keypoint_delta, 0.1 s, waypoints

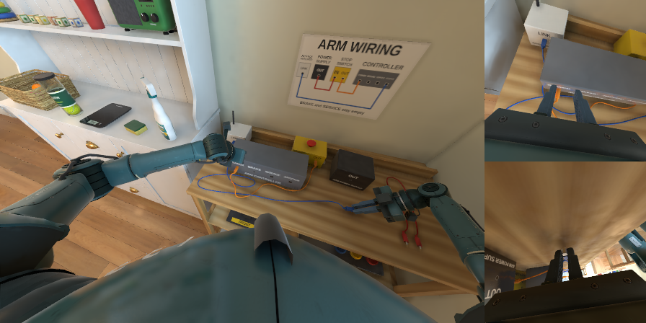R 436 580 274, -68 72 13, -18 0 -98, 11. L -24 469 441, 24 79 57, 93 -2 -36, 34. Base. Camera 611, 0 75 66, 100 0 0

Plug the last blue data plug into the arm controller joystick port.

R415425492496482526502493548 L523467508547503414565525441 B499500500
